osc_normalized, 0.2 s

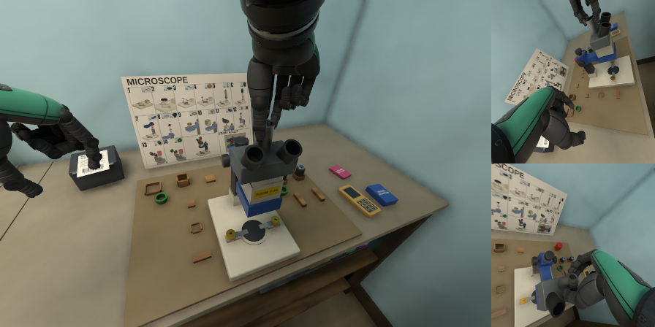R 430 -121 314, 2 0 -100, 82 -57 1, 31, tips 15 24 124, 23 70 125, 6 70 125, -10 40 62, -22 40 56. L 430 163 262, 0 1 -100, -66 75 0, 34, tips 15 -13 124, 15 -80 126, 6 -44 74, -10 -40 66, -21 -39 59. Base. Head -14 26. Camera 183 -23 440, 76 -22 -61, -24 -97 5

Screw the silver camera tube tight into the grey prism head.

[0.001, -0.006, 0.000, -0.015, 0.001, 0.625, 0.34, 0.000, 0.000, 0.000, 0.000, 0.000, 0.000, 0.000, 0.000, 0.000, 0.000, -0.002, 0.007, 0.002, -0.004, 0.007, 0.000, 0.000, 0.000, 0.000, 0.000, 0.000, 0.29, 0.000, 0.000, 0.000, 0.000, 0.000, 0.000, 0.000, 0.000, 0.000, 0.000, 0.000, 0.000, 0.000, 0.000, 0.000, 0.000, 0.000, 0.000, 0.000, 0.000]
